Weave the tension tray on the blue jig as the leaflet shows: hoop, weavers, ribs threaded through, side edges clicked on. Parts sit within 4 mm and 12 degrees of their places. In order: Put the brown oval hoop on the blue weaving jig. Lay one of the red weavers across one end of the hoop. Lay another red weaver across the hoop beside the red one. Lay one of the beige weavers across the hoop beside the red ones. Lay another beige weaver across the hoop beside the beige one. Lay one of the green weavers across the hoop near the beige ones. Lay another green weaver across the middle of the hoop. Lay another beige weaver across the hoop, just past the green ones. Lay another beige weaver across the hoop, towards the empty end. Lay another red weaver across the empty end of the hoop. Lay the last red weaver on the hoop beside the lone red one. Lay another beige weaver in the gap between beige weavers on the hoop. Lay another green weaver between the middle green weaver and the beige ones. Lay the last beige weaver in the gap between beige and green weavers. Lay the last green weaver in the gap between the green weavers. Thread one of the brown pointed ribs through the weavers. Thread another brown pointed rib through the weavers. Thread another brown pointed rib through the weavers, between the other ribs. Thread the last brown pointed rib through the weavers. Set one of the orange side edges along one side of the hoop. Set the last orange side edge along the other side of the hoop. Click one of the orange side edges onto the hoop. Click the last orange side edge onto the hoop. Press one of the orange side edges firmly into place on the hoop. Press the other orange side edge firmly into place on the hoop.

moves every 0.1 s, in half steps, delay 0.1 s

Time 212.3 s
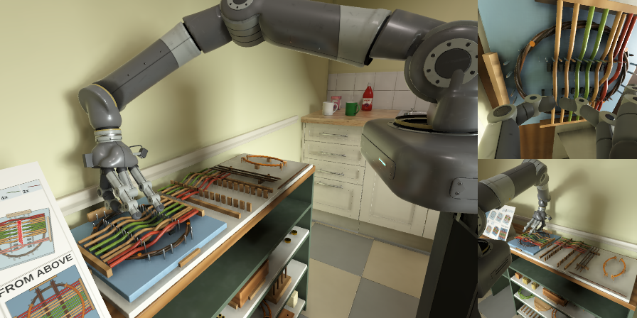C518 R424576396508597477581480444005t500485658i530621660m500513660r470623659e508467411

R539484548502566499500i500503497r500501499
R545494556500576500500
R549498561499584498500
R554500565500590497500i500503497
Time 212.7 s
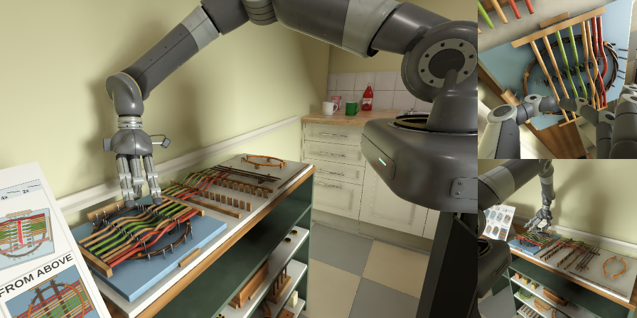C518 R431572405497597476547480414005t500485658i530619662m500513660r470624657e518454417

R556500568500594497500i500506494
R556498568499596498500
R557500570498598497500i500507494
R557500570498598497500
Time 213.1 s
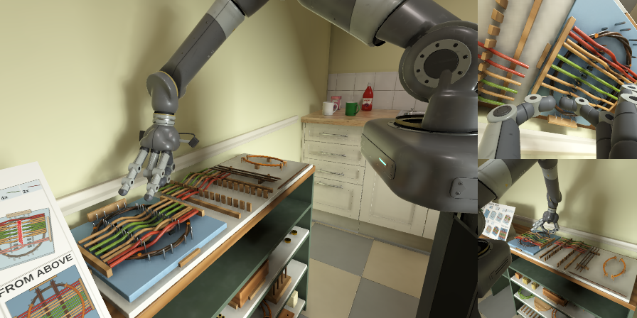C518 R443572420483597483478479405005t500485658i530619662m500513660r470625657e529441419

R556500568499596496500i500504497
R555500566500596497500i500502498
R553500568499596498500
R555498569499596498500
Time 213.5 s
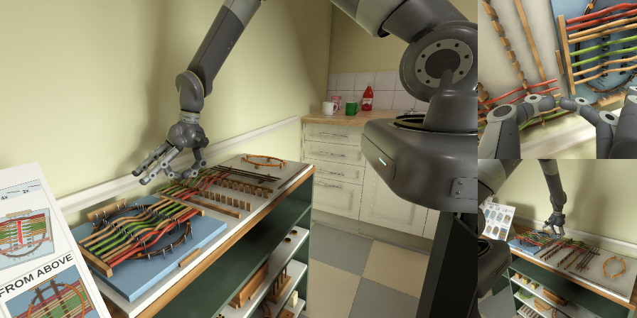C518 R456572436477597497419479446005t500485658i530623658m500513660r470625657e534432413

R555498569499596498500i500501499
R553500568499596498500
R548508564499590498500
R541526554500576500500
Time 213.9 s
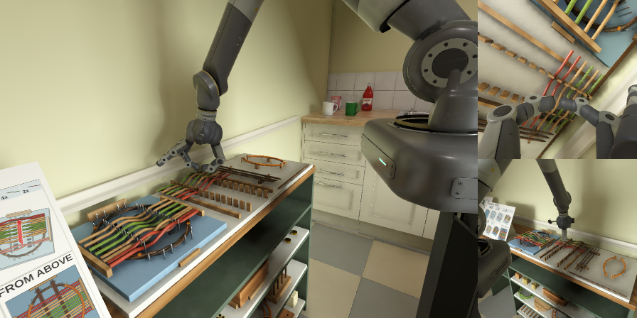C518 R468572452481598511404479516005t500485658i530624657m500513660r470625657e532429405

R530544538500554500500
R514554517500526500500
R503554505502506499500
R500544500
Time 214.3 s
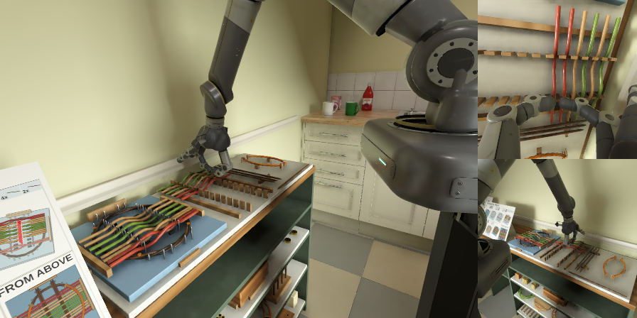C518 R475580461486598517419479555005t500485658i530625657m500513660r470625657e525435404

R499530498
R500514497
hold
Rm500501501
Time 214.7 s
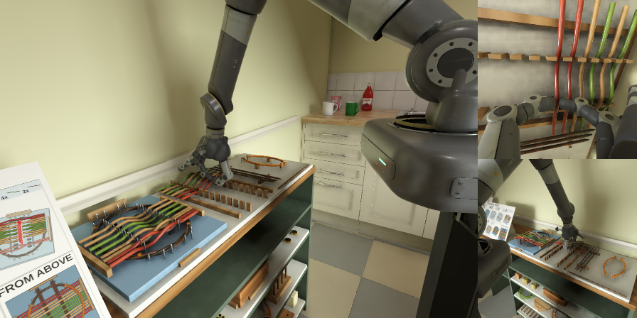C518 R475587461487598518419479555004t500485658i530625657m500512659r470625657e522439405

hold
Rm500501502
Rm500502502
hold
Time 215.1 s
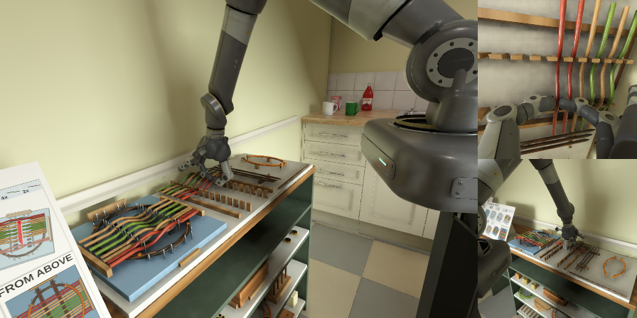C518 R475587461487597518419479554005t500485658i530625657m500513659r470625657e522439405

hold
Rt500505500m500496501
hold
Rm500499500
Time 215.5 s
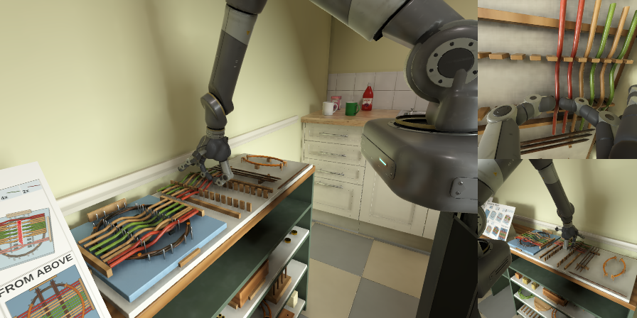C518 R475587460487597518419479554005t500485658i530625657m500513660r470625657e522439405

Rt500501498i500499501m500498498r500499501
Rt500502497i500494505m500495496r500495504
Rt500501498i500493506r500494505
Rt500502498i500492506m500495498r500493506
